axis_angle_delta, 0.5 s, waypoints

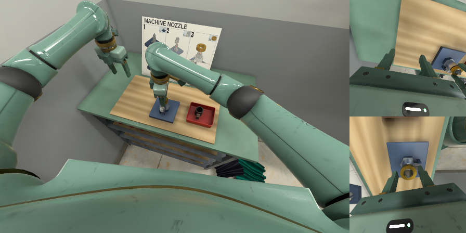R 464 95 112, -1 0 -100, -100 -3 1, 52. L 558 310 164, 0 0 -100, -19 -98 0, 64. Base. Camera 135 7 547, 48 5 -87, 11 -99 0

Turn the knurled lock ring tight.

right position: 0.0 0.0 0.0; rotation: -0.02 0.00 1.00 9.6
left position: 0.0 0.0 0.0; rotation: 0.79 -0.57 0.24 0.1
base: 0.0 0.0 0.0
